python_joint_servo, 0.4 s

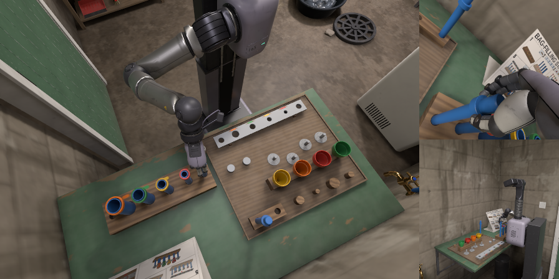R joints 145 111 52 128 -121 -85 41, 394 -381 202, 0 0 -100, 92 -39 0, 24, tips 12 20 104, 20 56 105, 5 57 105, -8 36 46. Torso joints 814. Base. Camera 570 -426 869, -33 15 -93, 49 87 -3
arm.servo_j([2.524, 1.943, 0.914, 2.233, -2.103, -1.478, 0.712])
arm.gripper.move(0.024)
arm.move_thumb(0.012, 0.020, 0.104)
arm.move_index(0.020, 0.056, 0.105)
arm.move_middle(0.005, 0.057, 0.105)
arm.move_ring(-0.008, 0.036, 0.046)
torso.move(0.814)
base.move(0.000, 0.000, 0.000)

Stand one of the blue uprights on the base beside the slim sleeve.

arm.servo_j([2.505, 1.959, 0.893, 2.238, -2.130, -1.449, 0.716])
arm.gripper.move(0.009)
arm.move_thumb(0.014, 0.042, 0.097)
arm.move_index(0.018, 0.045, 0.102)
arm.move_middle(0.004, 0.046, 0.101)
